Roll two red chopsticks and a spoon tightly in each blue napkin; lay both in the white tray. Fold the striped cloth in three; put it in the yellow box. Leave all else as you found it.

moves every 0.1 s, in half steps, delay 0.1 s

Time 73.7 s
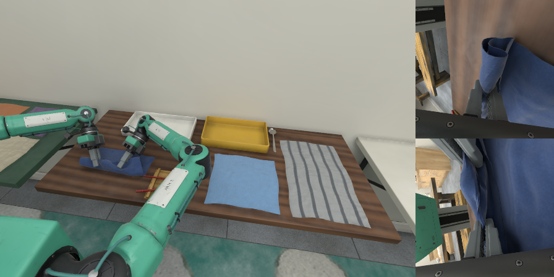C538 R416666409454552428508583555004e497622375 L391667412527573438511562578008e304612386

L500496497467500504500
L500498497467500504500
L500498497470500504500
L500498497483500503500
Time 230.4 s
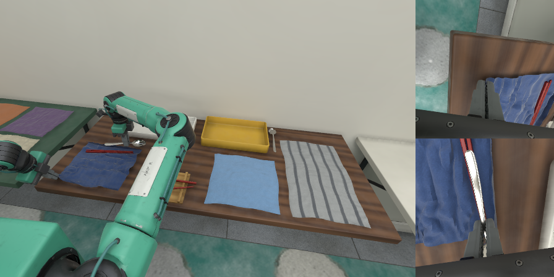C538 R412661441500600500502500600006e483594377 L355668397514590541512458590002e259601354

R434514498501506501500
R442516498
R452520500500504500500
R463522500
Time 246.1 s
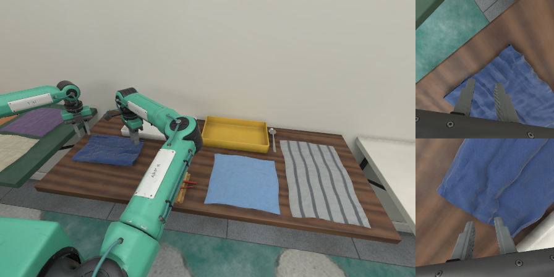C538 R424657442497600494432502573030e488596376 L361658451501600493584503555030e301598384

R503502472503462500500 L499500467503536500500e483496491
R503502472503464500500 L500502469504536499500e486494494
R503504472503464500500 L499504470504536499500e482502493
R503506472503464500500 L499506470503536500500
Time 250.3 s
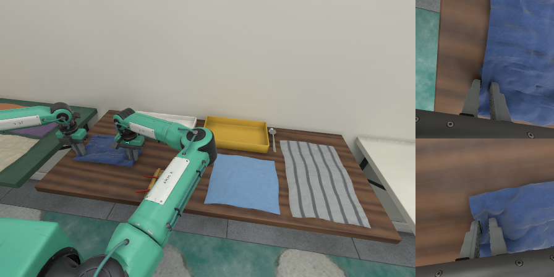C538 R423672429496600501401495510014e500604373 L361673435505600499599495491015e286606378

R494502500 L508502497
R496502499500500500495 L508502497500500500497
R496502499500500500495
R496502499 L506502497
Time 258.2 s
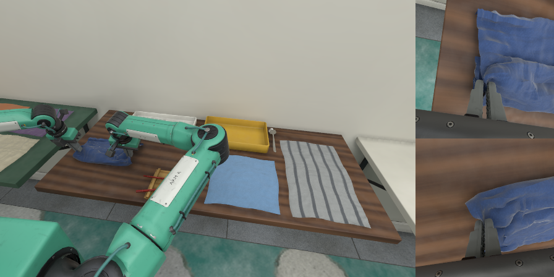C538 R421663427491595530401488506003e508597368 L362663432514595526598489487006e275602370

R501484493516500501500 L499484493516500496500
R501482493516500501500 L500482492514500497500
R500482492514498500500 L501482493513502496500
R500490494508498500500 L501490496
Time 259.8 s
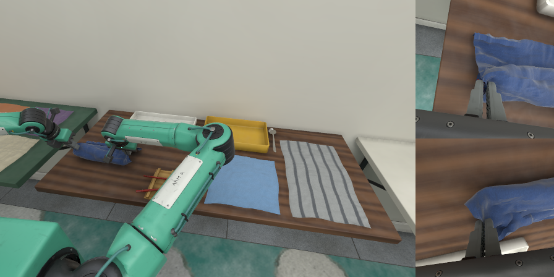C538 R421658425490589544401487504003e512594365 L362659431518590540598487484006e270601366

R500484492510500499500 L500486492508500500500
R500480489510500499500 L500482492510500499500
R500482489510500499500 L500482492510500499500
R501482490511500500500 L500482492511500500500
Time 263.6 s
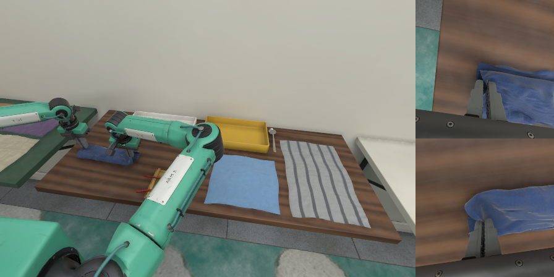C538 R421667429495597523401493508003e504598371 L364668443507599510599494489006e288603379

R499512501489500497500 L501510510489500506500
L500506503493500504500
hold
R501498499500500500500
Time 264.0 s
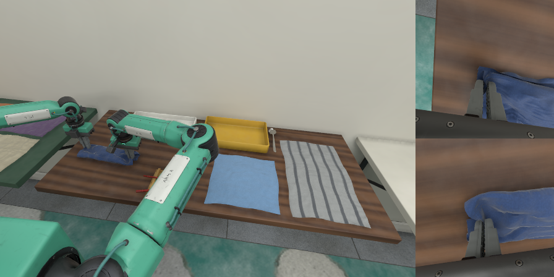C538 R421670430497599515401496509003e501600372 L364671445504600500599496490006e294604382

R501498499
hold
L501500499500500500514
hold
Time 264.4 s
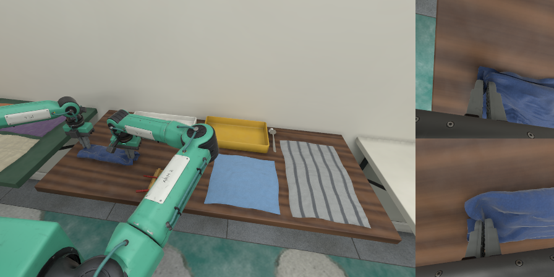C538 R421670430497599515401496509003e501600372 L364671445504600500599496490006e294604382

L500498497
hold
R500498497
hold
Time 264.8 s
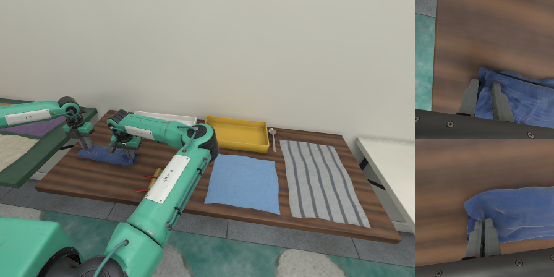C538 R421670430497599515401496509003e501600372 L364671445504600500599496490020e294604382

hold
hold
hold
hold
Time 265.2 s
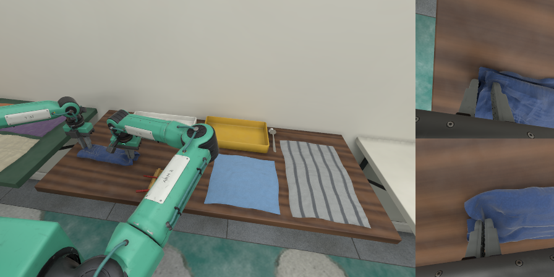C538 R421670430497599515401496509003e501600372 L364671445504600500599496490020e294604382

hold
hold
hold
hold
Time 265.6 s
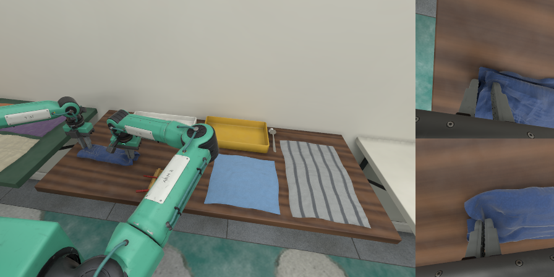C538 R421670430497599515401496509003e501600372 L364671445504600500599496490020e294604382

hold
hold
hold
hold
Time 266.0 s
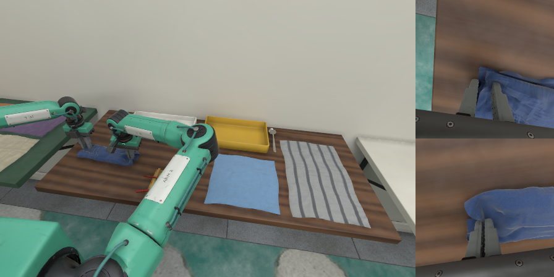C538 R421670430497599515401496509003e501600372 L364671445504600500599496490020e294604382

hold
hold
hold
hold
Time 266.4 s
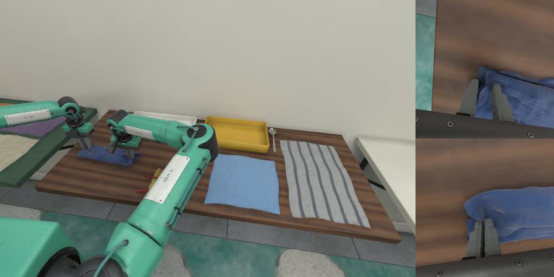C538 R421670430497599515401496509003e501600372 L364671445504600500599496490020e294604382

hold
hold
hold
hold
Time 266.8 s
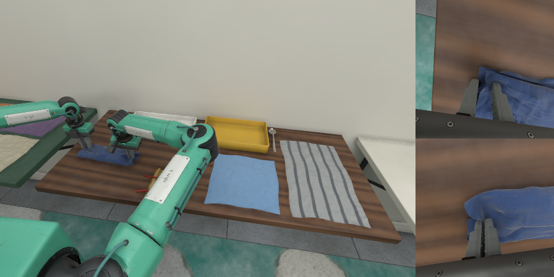C538 R421670430497599515401496509003e501600372 L364671445504600500599496490020e294604382

hold
hold
hold
hold
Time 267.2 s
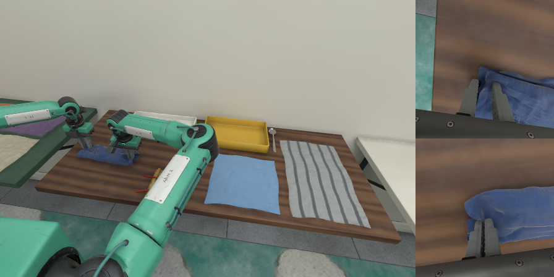C538 R421670430497599515401496509003e501600372 L364671445504600500599496490020e294604382

hold
hold
hold
hold
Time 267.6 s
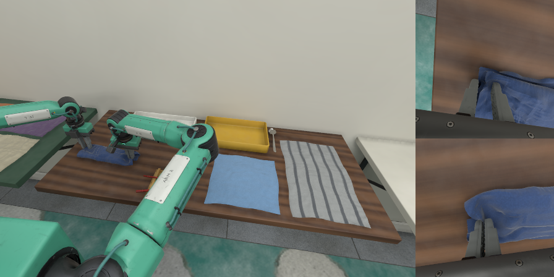C538 R421670430497599515401496509003e501600372 L364671445504600500599496490020e294604382

hold
hold
hold
hold
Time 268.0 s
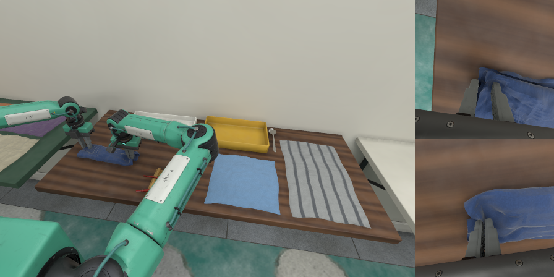C538 R421670430497599515401496509003e501600372 L364671445504600500599496490020e294604382

hold
hold
hold
hold
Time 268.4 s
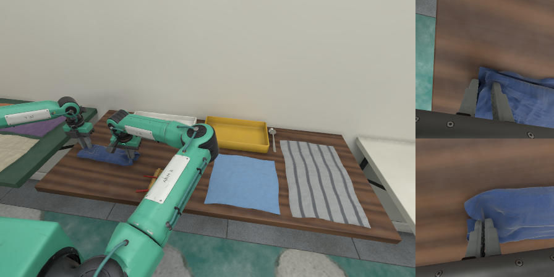C538 R421670430497599515401496509003e501600372 L364671445504600500599496490020e294604382

hold
hold
hold
hold
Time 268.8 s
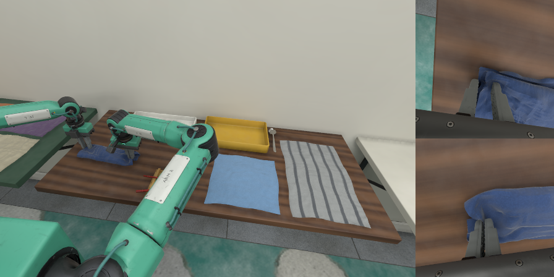C538 R421670430497599515401496509003e501600372 L364671445504600500599496490020e294604382

hold
hold
hold
hold
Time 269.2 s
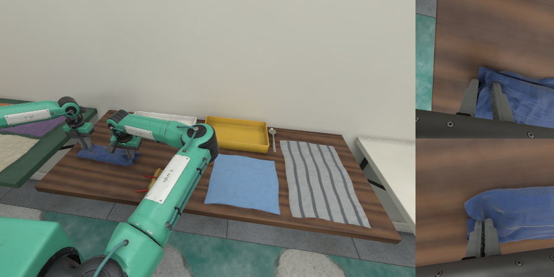C538 R421670430497599515401496509003e501600372 L364671445504600500599496490020e294604382

hold
L501488499500500500504
L501474499500500500510
L496470496500500492500
L490472493499500479500
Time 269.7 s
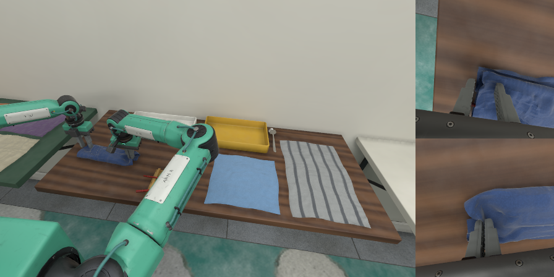C538 R421670430497599515401496509003e501600372 L364669445504600499599496490030e294603382

L484476490497500472500
L483476491497500472500
L486476491497500472500
L486476491496500470500
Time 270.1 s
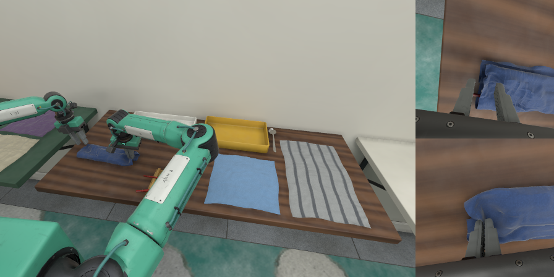C538 R421669430497599515401496509003e501600372 L361663444523597498597477491030e285606377

L489482491497500477500
hold
L501496499
hold
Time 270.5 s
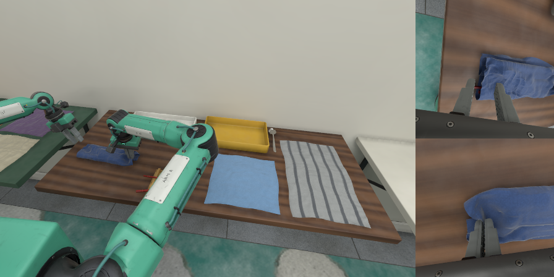C538 R421669430497599515401496509003e501600372 L358660442538593496592462491030e278609373

hold
L510498504503500506500
L520498511506502514500
L530498516506502517500
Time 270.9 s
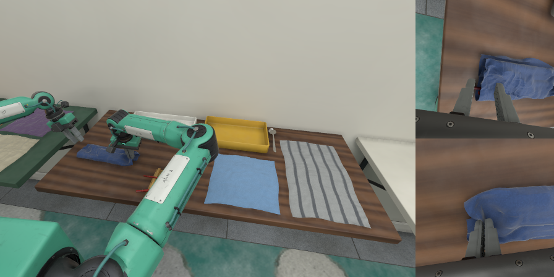C538 R421669430497599515401496509003e501600372 L359660443536593497593464491030e279608374

L537500517506502517500
L540504517506502517500e559480531
Re496498501 L541508518506502517500
L540516517506500517500
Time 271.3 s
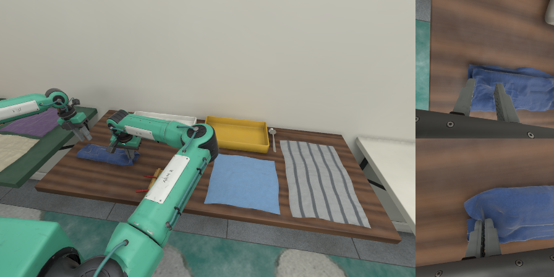C538 R421670430497599515401496509003e501600372 L366661447523597500596477488030e290604380

L535524513506500517500
L527530507506502514500
L518534504506502514500
L507534501506502517500
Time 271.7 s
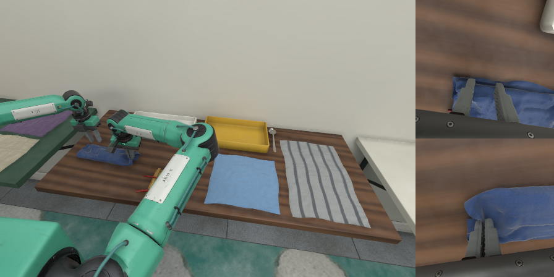C538 R421670430497599515401496509003e500599372 L374666451511599503598489486030e301603384

L501528499504502516500
L500516497503500508500
L500508497503500503500
hold
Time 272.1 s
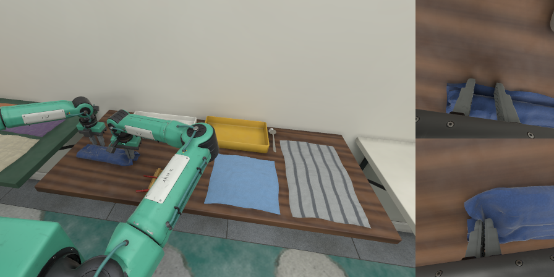C538 R421670430497599515401496509003e500599372 L375672451501600506599500485030e305604386

hold
hold
L500500506
L501500516
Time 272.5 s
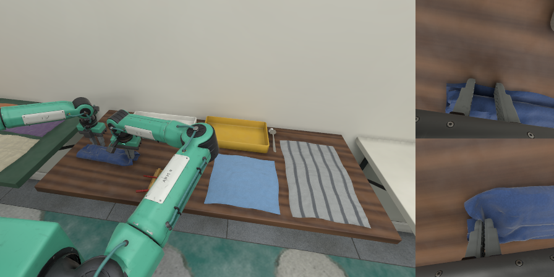C538 R421670430497599515401496509003e501599372 L375673451501600507599500485030e305604386

L503500523
L503500528
L503500531
L501500533
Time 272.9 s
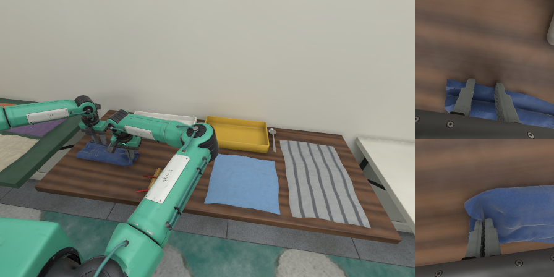C538 R421670430497599515401496509003e500599372 L376673456501600507599500485030e309605387

L503500534
L504500533
L504500530
L501500527
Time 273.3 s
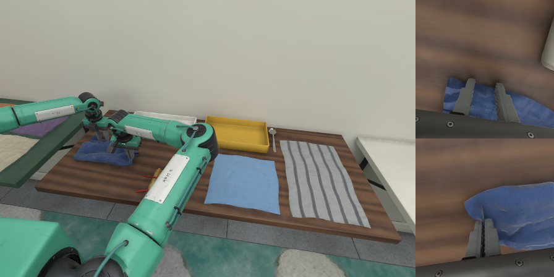C538 R421670430497599515401496509003e500599372 L376673463501600507599500485030e316606389

L501500524
L501500521
hold
hold
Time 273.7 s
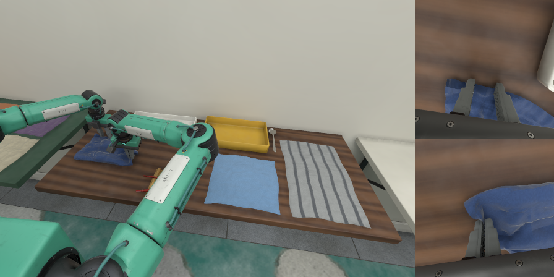C538 R421669430497599515401496509003e500599372 L377673469501600507599500485030e321608390

hold
L500500508
L500500517
L500500523
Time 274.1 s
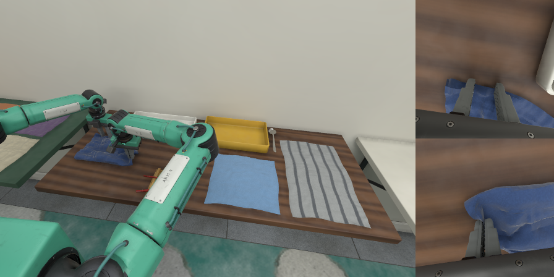C538 R421669430497599515401496509003e501599372 L377673470501600507599500485030e323608390

L500498525
L501498524
L501496518501500499506
L500484506500500494500
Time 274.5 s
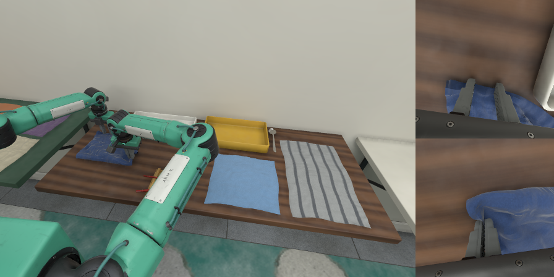C538 R421670430497599515401496509003e501599372 L377673476501600506599500485030e330610391

L496468493499500493500
L489460480497498492500
L484460470496498490500
L477466460496498490500
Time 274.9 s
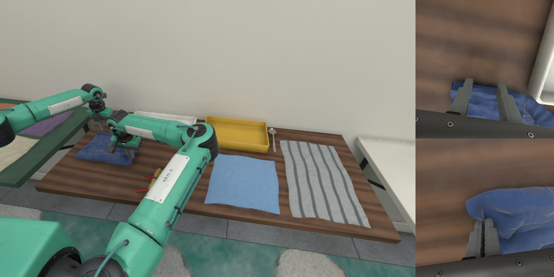C538 R421670430497599515401496509003e501599372 L376667475506600505599495486036e327608391

L473470453496498490500
L469476446496500490500
L468480442496500490500
L469486441496498490500e427492474
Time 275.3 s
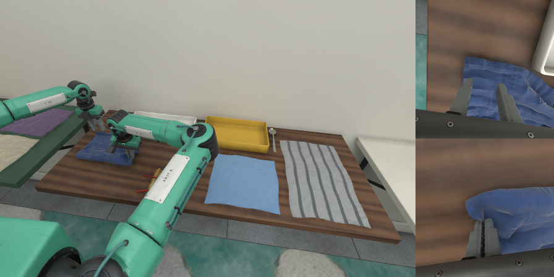C538 R421670430497599515401496509003e501599372 L370661466513599503598487487036e310605388

L470490442496498490500
L472496441494498489500
L473500442494500489500
L477504446496500490500
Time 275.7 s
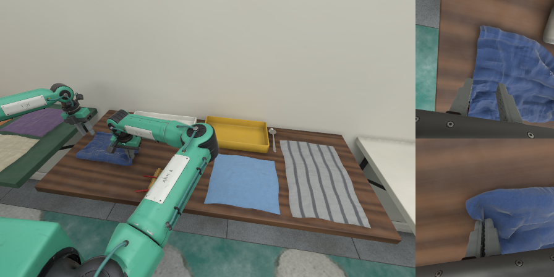C538 R421669430497599515401496509003e501599372 L364659453521598500597479489036e293604381

L485506450496498490500
L490510456496498490500
L496512465496500490500
L499506479
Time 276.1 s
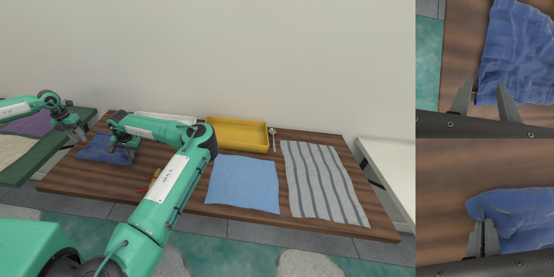C538 R421669430497599515401496509003e501599372 L360661443529596498595471490036e281606375

hold
hold
hold
hold
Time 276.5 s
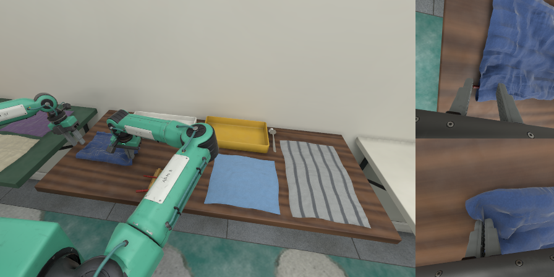C538 R421670430497599515401496509003e501599372 L360662440531595497595469490036e279608374

L507504496501500507500
L511512494501502516500
L514516492501502518500
L516520490503502517500
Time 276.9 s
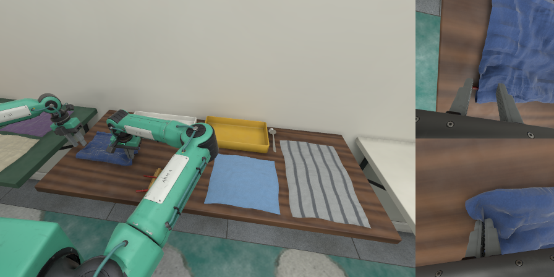C538 R421670430497599515401496509003e500599372 L361664440524597497597476490036e281607375

L514522492503502517500
L508524494501502518500
L504522496503502517500
L503520497503502517500
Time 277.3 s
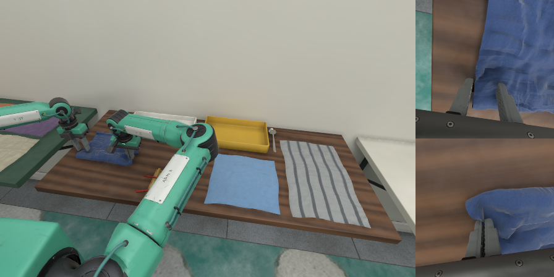C538 R421670430497599515401496509003e500599372 L363670438511599498599489488036e287606378

L500512497
L500506497
L499504499501500501500
L500504497
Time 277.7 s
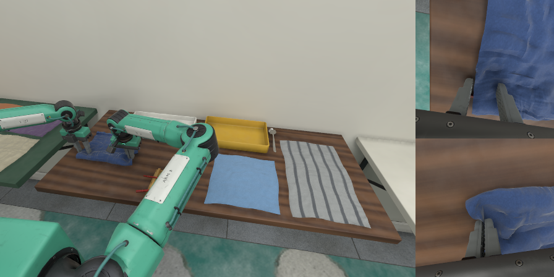C538 R421669430497599515401496509003e500599372 L364672438505600499599495487036e290606380

hold
hold
hold
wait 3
L500490500
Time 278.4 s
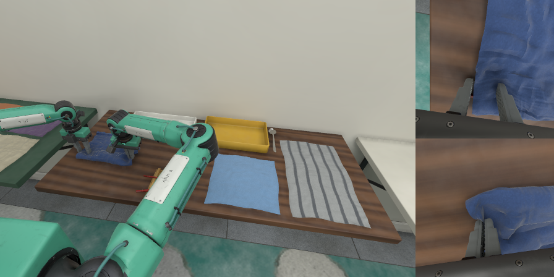C538 R421670430497599515401496509003e500600372 L364672438505600500599495487036e290606380

L501476499500500500484e508482503
L508468497501502501500e513478504
L516468496e516488507
L528474497500502503500
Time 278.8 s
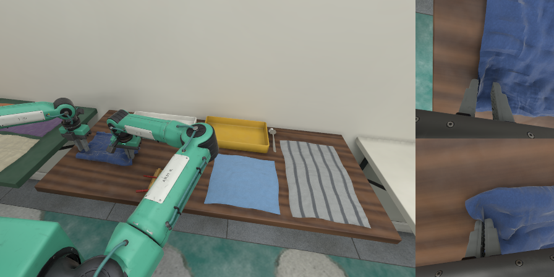C538 R421670430497599515401496509003e500599372 L364668438504600500599496486020e290602380

L540482497500504503500
L550490496
L551498494500502503500
L548508494500502503500
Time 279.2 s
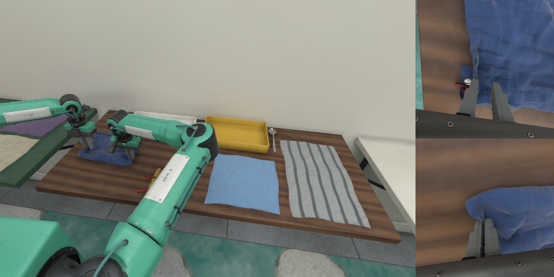C538 R421670430497599515401496509003e500599372 L372664438503600500599497484020e297601383

L542518497501502501500
L528524497501504501500
L514526497
L504520499
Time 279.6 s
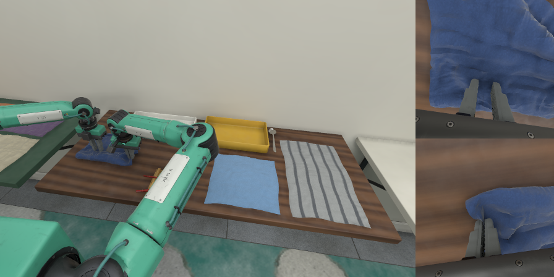C538 R421670430497599515401496509003e500599372 L381668438501600500598499482020e304602386

L501512499
hold
L500500497
hold
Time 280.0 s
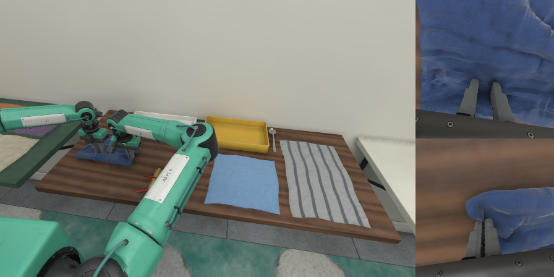C538 R421670430497599515401496509003e500599372 L382672438501600500598499482020e305604386

hold
hold
L500498494
L499498490
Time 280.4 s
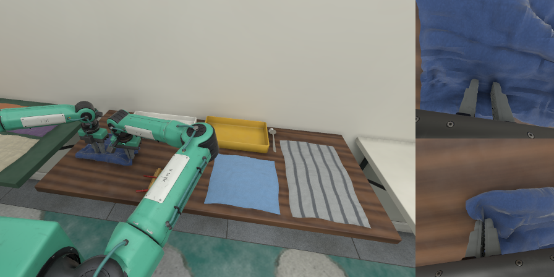C538 R421670430497599515401496509003e500599372 L382672438501600500598499482020e305604386

L499498487
L499498487500498500500
L499498487
L499498487
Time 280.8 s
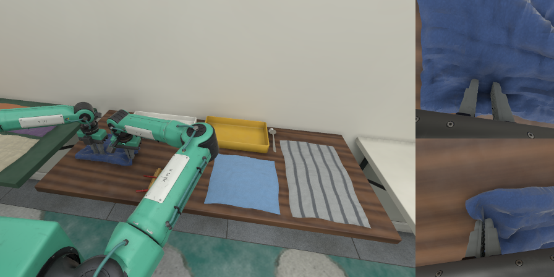C538 R421670430497599515401496509003e500599372 L382672435501600500598499482020e304604386

L499498487
L499498487
L497498492500498500500
hold
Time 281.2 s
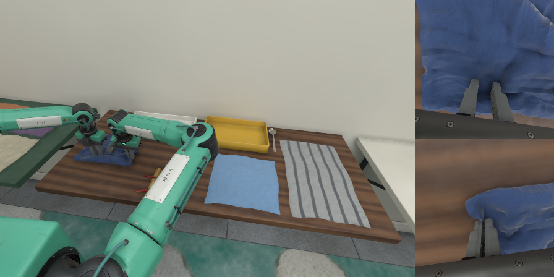C538 R421670430497599515401496509003e500599372 L382672433501600500599499483020e302604385

hold
hold
L501484501
L500468503500500500516e510482501
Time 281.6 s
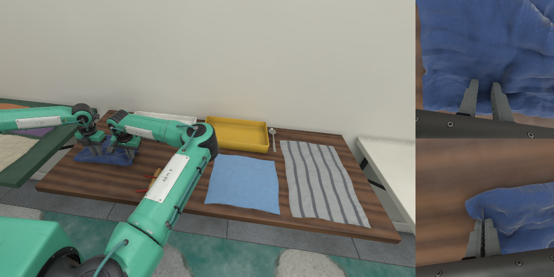C538 R421670430497599515401496509003e500599372 L381671433501600500599499484020e302604385

L496462501500498494500
L489464500499496487500
L473468501497496483500
L459472504499496484500
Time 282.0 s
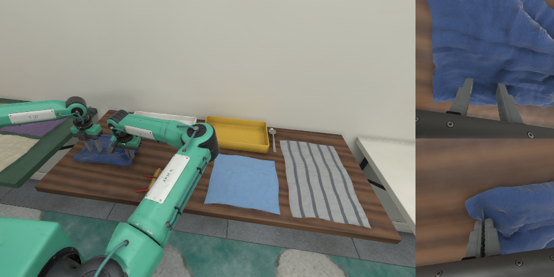C538 R421669430497599515401496509003e500599372 L379664434507600499599493485036e299601384

L449480506499496484500
L443488506497496483500
L445496504497496483500
L448504504499496484500
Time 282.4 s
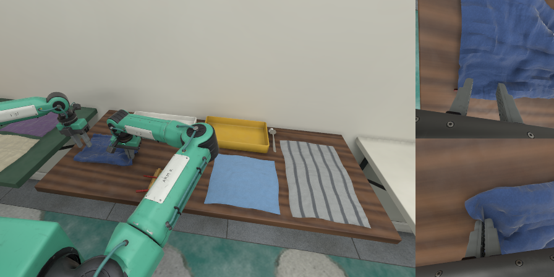C538 R421669430497599515401496509003e501599372 L368660435520598498597480489036e287603378

L458510503499496484500
L470514501497496486500
L486508500
L497500500500498497500
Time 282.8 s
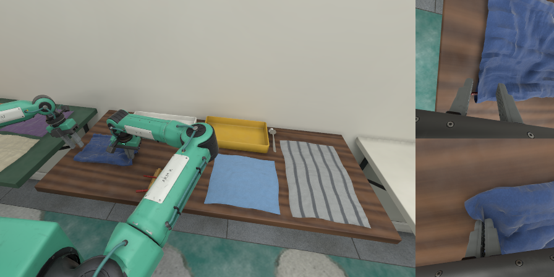C538 R421670430497599515401496509003e501599372 L359663436530595497595470492036e277608372

hold
L503498497
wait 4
L503498497
hold
